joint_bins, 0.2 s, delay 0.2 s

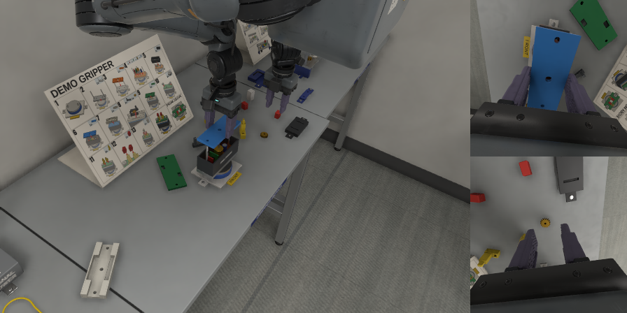R joints 58 56 -122 121 -42 -42 52, 193 -257 121, -1 0 -100, -100 0 1, 40. L joints 69 4 -117 106 -68 -28 101, 244 -1 168, 0 1 -100, 100 0 0, 56. Torso joints 647. Base. Camera -190 706 858, 34 -64 -69, -84 -54 8

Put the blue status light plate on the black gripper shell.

128 128 128 128 128 128 128 108 128 128 128 128 128 128 129 125 128 128 128 128
